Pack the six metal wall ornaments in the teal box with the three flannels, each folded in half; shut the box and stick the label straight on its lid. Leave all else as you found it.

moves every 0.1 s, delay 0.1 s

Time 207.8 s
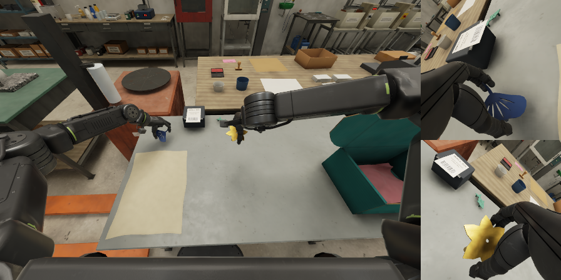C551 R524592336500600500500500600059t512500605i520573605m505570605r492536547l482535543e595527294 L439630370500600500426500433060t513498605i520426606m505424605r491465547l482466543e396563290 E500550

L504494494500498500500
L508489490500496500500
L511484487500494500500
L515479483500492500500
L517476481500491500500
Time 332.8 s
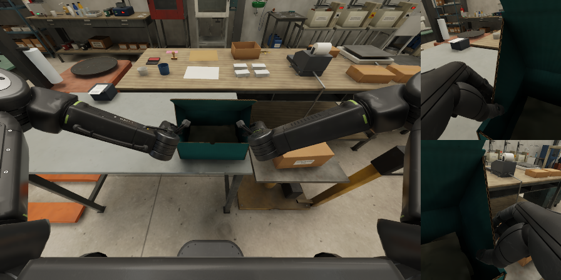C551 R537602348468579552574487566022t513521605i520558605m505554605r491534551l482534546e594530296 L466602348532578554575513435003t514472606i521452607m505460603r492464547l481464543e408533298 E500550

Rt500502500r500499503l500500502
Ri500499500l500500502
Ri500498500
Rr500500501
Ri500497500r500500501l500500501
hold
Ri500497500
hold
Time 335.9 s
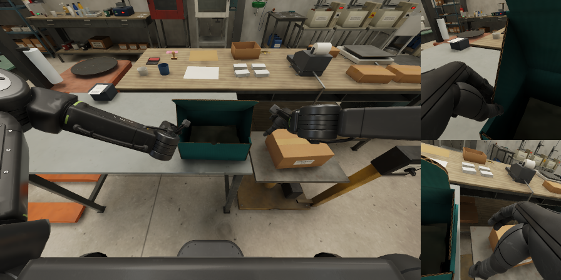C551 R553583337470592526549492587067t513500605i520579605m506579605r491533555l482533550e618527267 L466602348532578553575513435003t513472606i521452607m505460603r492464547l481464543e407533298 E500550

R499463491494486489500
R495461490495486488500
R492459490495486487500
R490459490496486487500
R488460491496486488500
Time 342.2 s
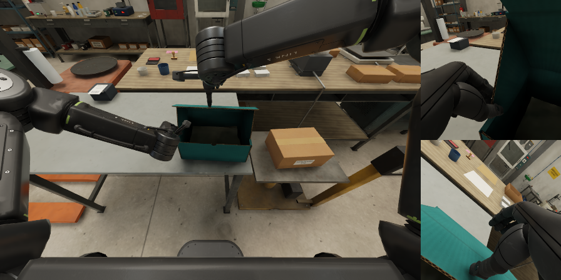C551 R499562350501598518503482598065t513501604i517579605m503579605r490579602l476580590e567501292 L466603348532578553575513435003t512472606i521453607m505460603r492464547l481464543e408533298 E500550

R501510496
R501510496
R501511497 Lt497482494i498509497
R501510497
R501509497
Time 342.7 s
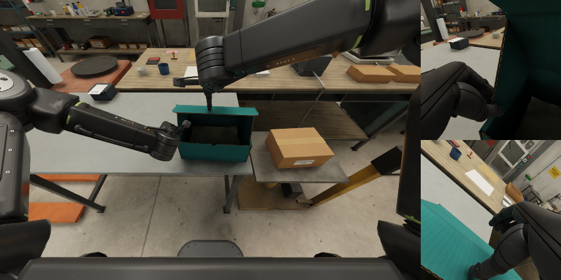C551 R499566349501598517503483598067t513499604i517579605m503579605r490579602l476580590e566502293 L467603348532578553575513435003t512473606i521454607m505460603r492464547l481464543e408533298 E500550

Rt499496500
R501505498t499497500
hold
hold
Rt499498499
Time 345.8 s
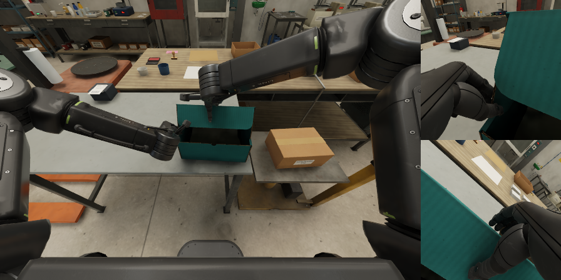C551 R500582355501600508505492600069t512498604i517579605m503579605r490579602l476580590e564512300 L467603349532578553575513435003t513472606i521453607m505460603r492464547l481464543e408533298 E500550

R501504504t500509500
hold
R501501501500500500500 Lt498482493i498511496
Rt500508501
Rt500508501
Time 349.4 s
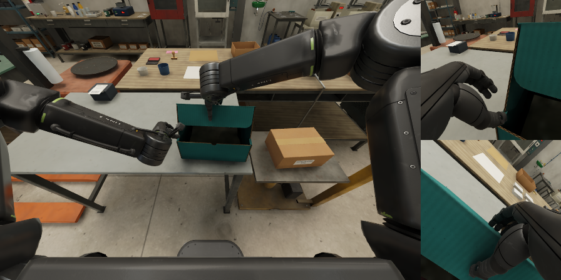C551 R500583357500600506506494600065t513500605i517577605m503578605r490574602l476575592e563513301 L463598342533580550570515430031t513483605i520439605m505440606r492466555l482468550e404527293 E500550

Rt500504500 L471484498498512511500e459508463
Rt500503500i500500501r500501500 L470484498498512512500e460510461
Rt501506501i500499500r500500499 L471485499499512512500e463513461
Rt501508501i500498500r500499500 L472486500500512512500e468516463
Rt501509501i500497500m500498500 L474489501502512512500e473518466
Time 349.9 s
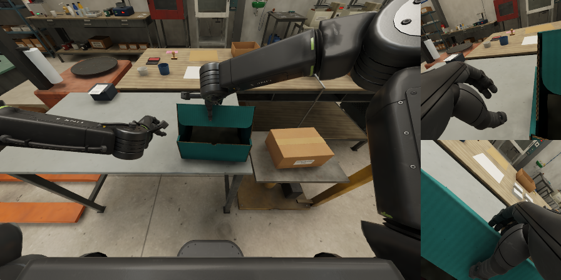C551 R500583357501600506506494600066t512499605i517577606m503578605r490575602l476575592e563513301 L451592341527586543554523419031t513483605i520439605m505440606r492466555l482468550e386531277 E500550

L476492503504511513500e476520470
Ri500498500m500499500 L478494505506511513500e481522474
L479496506507511514500e482522475
Rt501507501 L480497506508510514500e486522478
L480497506508510513500e487521477
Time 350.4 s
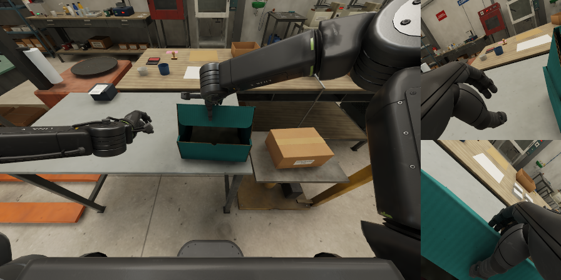C551 R500583357501600506506494600065t512500605i517577606m503577605r490574602l476575592e563513301 L442590343520588544538534414031t513483605i520439605m505440606r492466555l482468550e379538268 E500550

L481497506508510513500e489521478
L480497507508511513500e490518477
Rt501508500 L480497507508511513500
L480497506508511513500
L482497505507510512500
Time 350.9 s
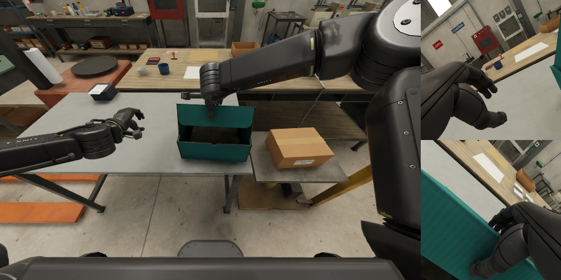C551 R500583357501600506505494600064t512500605i517577606m503577605r490574602l476575592e564513301 L434588346511586551518548414031t513483605i520439605m505440606r492466555l482468550e375545259 E500550

Rt501507501 L484498505507508511500
Rt501505501 L488498504505506509500
Rt501504501i500499500 L492499503504505506500
Rt501503500i500501500m500501500 L496499501
Rt501504500i501500500
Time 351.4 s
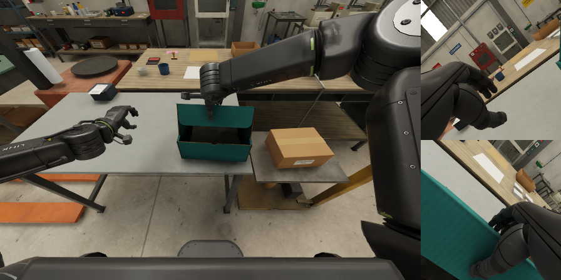C551 R500583357501600506505494600065t512500605i517577606m503577605r490574602l476575592e564513301 L428588348505582557502557418031t513483605i520439605m505440606r492466555l482468550e373548253 E500550

Rt501507501i500499500m500499500
Rt501507501m500499500
Rt501505501i500499500
Rt501504501
R501501500
R501502499501500500500t502507501
R501504497503500500500t502510501i500498500m500499500
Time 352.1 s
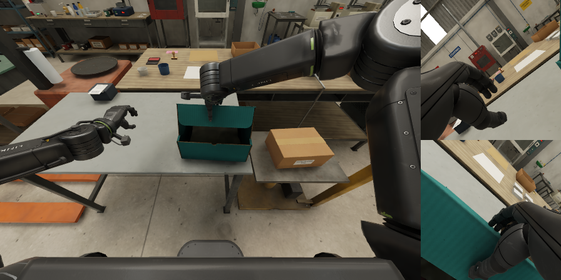C551 R500583357501600506506494600066t512499605i518577605m503577605r490574602l476575592e564513301 L427588348505582557500557418031t513483605i520439605m505440606r492466555l482468550e372548252 E500550

R501507495505500500500e502506503
R501509494507500500500e502508504
R501511493509500499500t501508500e501509505
R501512492509500499500t501507500r500499500
R501514491510500499500
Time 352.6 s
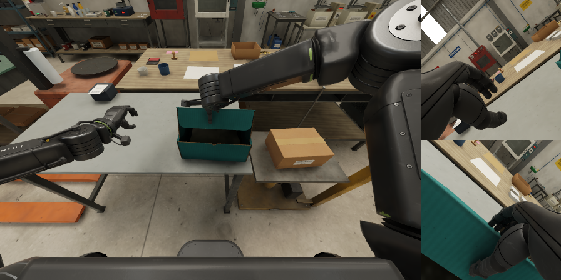C551 R500586355501599514505486599063t513501605i518577605m504577605r490574602l476575592e564515302 L427588348505582557500557418031t513483605i520439605m505440606r492466555l482468550e372548252 E500550

R500514491510500500500t501505500i500499500
R501515491510500500500t501503500
R501515492510501500500t501502500i500501500m500501500
R501515492510501500500t501501501
R500515492510500500500
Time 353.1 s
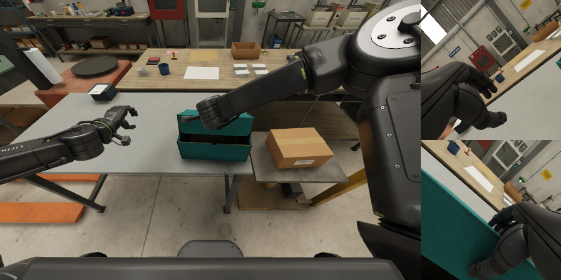C551 R500592352502596528505472596066t513499604i518578605m504578605r490574602l476575592e562518304 L427588348505582557500557418031t513483605i520439605m505440606r492466555l482468550e373548252 E500550

R500515493510500500500t500502500e487506504
R501515493510500499500t500505500i500499500e484506504
R501515494510500499500t500510501i500496501m500498500e482506504
R501515494510500499500
R501515495510500500500t500508501i500498500m500499500
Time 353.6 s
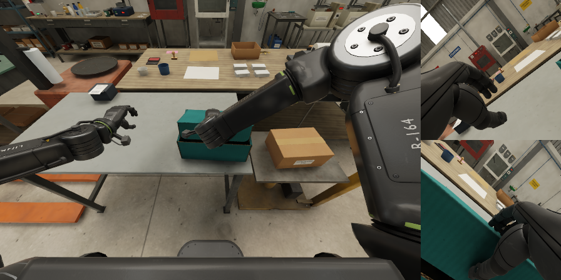C551 R500596350503592538505462592066t513499604i518577606m504577605r490574602l476575592e558519305 L427588348505582557500557418031t513483605i520439605m505440606r492466555l482468550e373548252 E500550

R501514496510500500500t500504501
R501512497508500500500i500499500r500499500
R501509497506500500500t500503500e488505502
Rt500503500i500501500
R501503499t500507500i500498500
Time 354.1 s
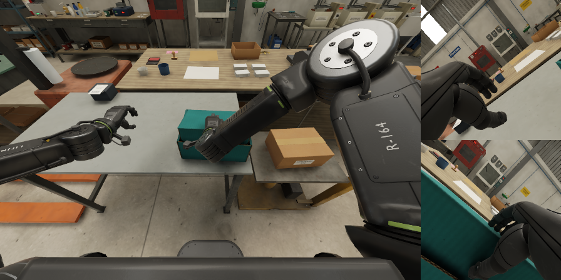C551 R500601349503588548505452587067t513498604i518577606m504577605r490573602l476575592e553523306 L427588348505582557500557418031t513483605i520439605m505440606r492466555l482468550e373548252 E500550

Rt500508501
Rt500506501i500498500
Rt501504501i500499500
Rt501503500i500500501
Ri500501500m500501500
R501500500499500500500t500503500
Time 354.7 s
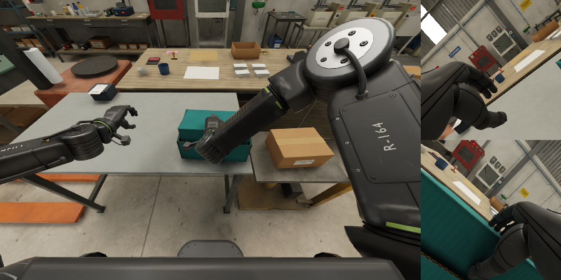C551 R500601349503587549505451587067t513498604i518577606m504577605r490574602l476575592e552522306 L427587348505582557500557418031t513483605i520439605m505440606r492466555l482468550e373548252 E500550

R501500500496500500500t500505501i500499500
R501500499493500500500t500504501
R501500499490500501500t500504501i500499500r500499500
R501500499488501501500t500506501m500499500
R501501499487501501500t501511501i500496500m500498500r500499500
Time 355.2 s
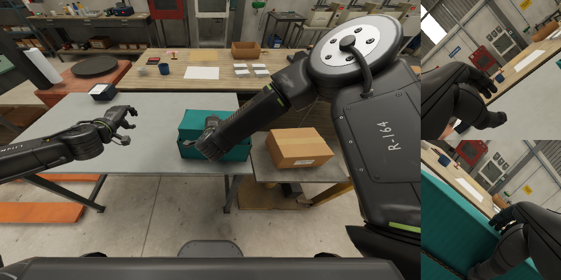C551 R499601348503591542505458590070t513496604i518579605m504579605r489574602l476575592e554521306 L427588348505582557500557418031t513483605i520439605m505440606r492466555l482468550e373548252 E500550

R501502498487500501500
R501503498487500501500i500496500m500497500
R501503498487500502500e514505501
R501504498486500501500t500505500e516511503
R501504498486500501500t500506500i500496500m500496500r500499500l500499500e516511503
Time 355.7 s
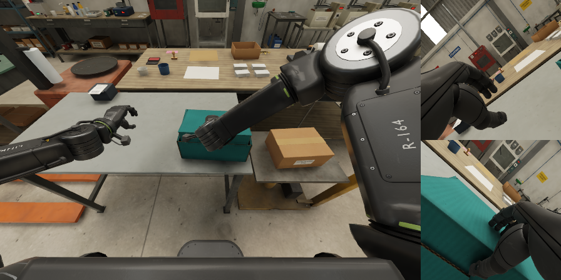C551 R499602348502596528506472596064t513502605i518577605m504579605r490574602l476575592e557520305 L427588348505582557500557418031t513483605i520439605m505440606r492466555l482468550e373548252 E500550

R501505498486500501500t499504500l500498500e513510503
R501505498486500501500t499502500i500497500l500498500e512512503
R501505498487500501500t500501500i500498500e513515504
R501505499486500501500t500501500l500498500e513514503 Le500503500
R501504500487500502500t500498500i500502500m500500501r500506500l500502500
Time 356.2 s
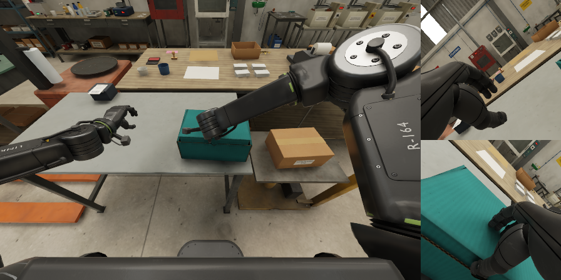C551 R499604346501599510506490599061t513504605i518575605m504578605r490573602l476572592e563525306 L427588348505582557500557418031t513483605i520439605m505440606r492466555l482468550e373548252 E500550

R501505500486500502500t500501500i500499500m500496500r500499500l500503499
R501504500487500501500t500498500i500503500m500500501r500505500l500508498
R501504500489500501500t500497500i500503500l501505498
R501503499491500501500m500501500l500504499
hold
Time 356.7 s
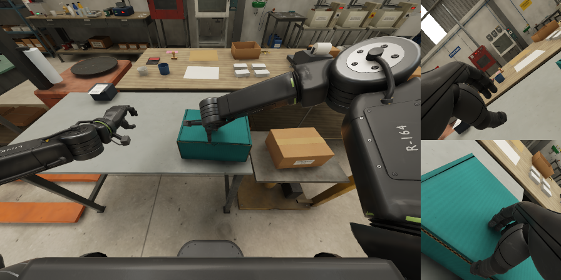C551 R499606346500600492506508599064t513502605i518578605m503578605r490578602l477579590e565528307 L427587348505582557500557418031t513483605i520439605m505440606r492466555l482468550e372549251 E500550

R501501499l500501500
Rt500499500
hold
Rm500499501
hold
hold
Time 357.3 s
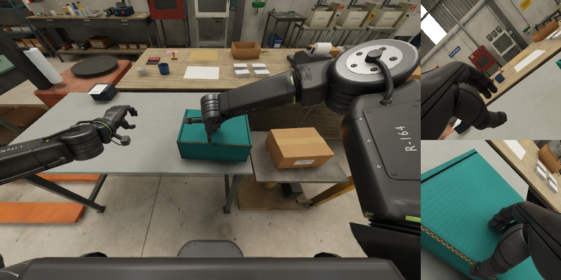C551 R499606346499599488506512599067t512500605i518578605m503579605r490579602l477580590e565529307 L427588348505582557500557418031t513483605i520439605m505440606r492466555l482468550e372549251 E500550

R501501499
R501502499
R501503499
hold
Rm500499500
hold
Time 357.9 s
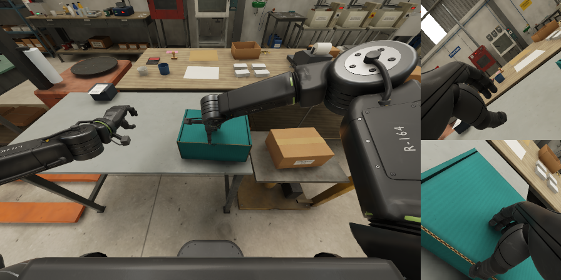C551 R499607346499599488506512599066t512500605i518578605m503579605r490579602l477580590e565529307 L427587348505582557500557418031t513483605i520439605m505440606r492466555l482468550e372549251 E500550

hold
R501500499
R501498499
R501495499
R501491499
R502487499
R502485498
R505484499m500501500
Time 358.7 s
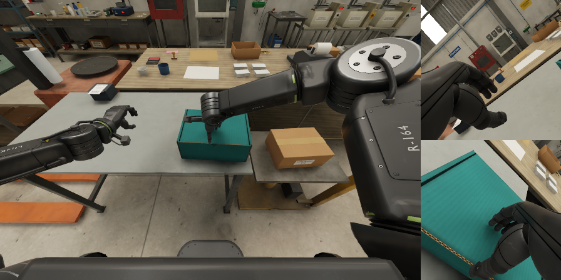C551 R499604346499599488506512599066t512500605i518578605m503578605r490579602l477580590e566528307 L427588348505582557500557418031t513483605i520439605m505440606r492466555l482468550e372549251 E500550

R509483499501499500500
R516482500502499500500
R523481500503499500500 L501499499
R529481500503498500500
R533481501504498500500
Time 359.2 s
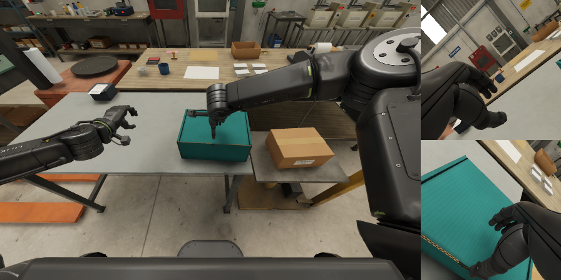C551 R504598346499600490505510599066t512500605i518578605m503579605r490579602l477580590e570524305 L427588348505582557500557418031t513483605i520439605m505440606r492466555l482468550e372549251 E500550

R535481501504498499500
R535481501504498499500
R535481501504498499500
R535481501504498500500e530491481
R533482501504498500500
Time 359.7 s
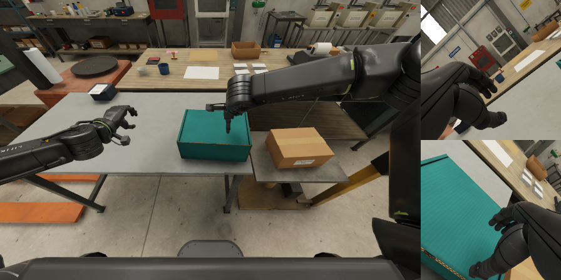C551 R517590348500600495502505600066t512500605i518578605m503579605r490579602l477580590e582521299 L427587348505582557500557418031t513483605i520439605m505440606r492466555l482468550e372549251 E500550

R530484501504498500500
R523487500
R517491500502499500500
hold
hold
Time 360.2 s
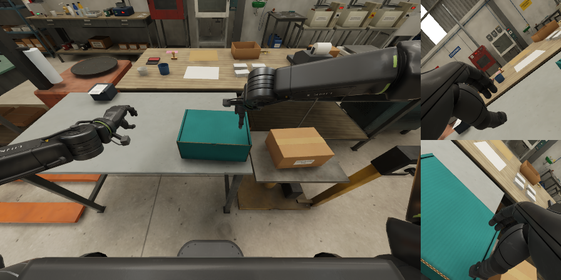C551 R527585349500600500500500600066t512500605i518578605m503579605r490579602l477580590e592519292 L427587348505582557500557418031t513483605i520439605m505440606r492466555l482468550e372549251 E500550

hold
R501499499
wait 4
B502504500
B505510500
B509518500
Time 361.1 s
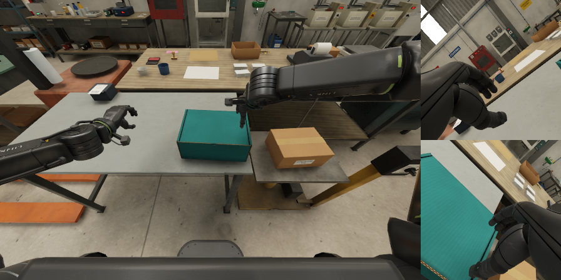C551 R527585349500600500500500600066t512500605i518578605m503579605r490579602l477580590e592519292 L427587348505582557500557418031t513483605i520439605m505440606r492466555l482468550e372549252 E500550

L497501500500500500500 B513526500
B517534499
B521541499
B524546499
B526552500
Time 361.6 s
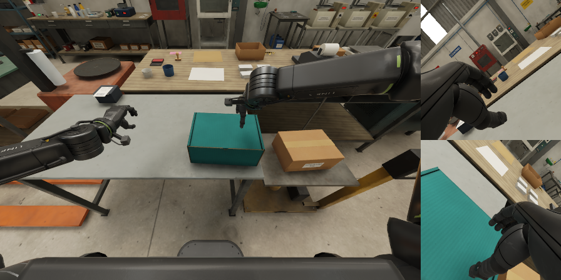C551 R527585349500600500500500600066t512500605i518578605m503579605r490579602l477580590e590519294 L427587348505582557500557418031t513483605i520439605m505440606r492466555l482468550e369549253 E500550

B528556500
B531560499
B533563499
B533566499
B533567499
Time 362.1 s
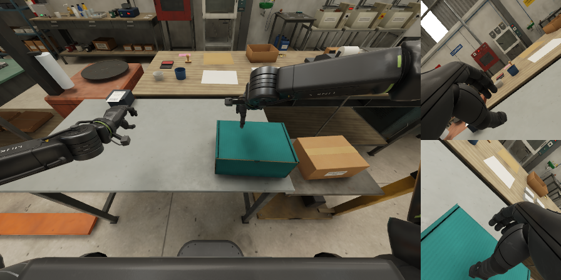C551 R527585349500600500500500600066t512500605i518578605m503579605r490579602l477580590e592519292 L427587348505582557500557418031t513483605i520439605m505440606r492466555l482468550e372549252 E500550

R500499498 B534567499
B534566499
B533565499
B532563499
B530559500
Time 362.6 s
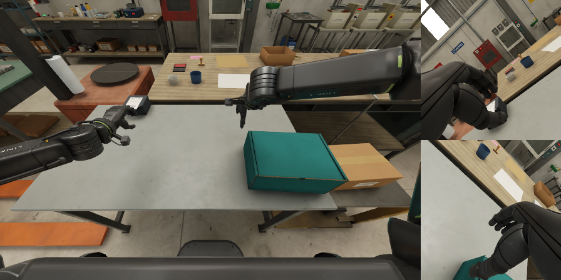C551 R527585349500600500500500600066t512500605i518578605m503579605r490579602l477580590e593519292 L427588348505582557500557418031t513483605i520439605m505440606r492466555l482468550e372549251 E500550

B528555500
B525549500
B522544499
B519537499
B516531499
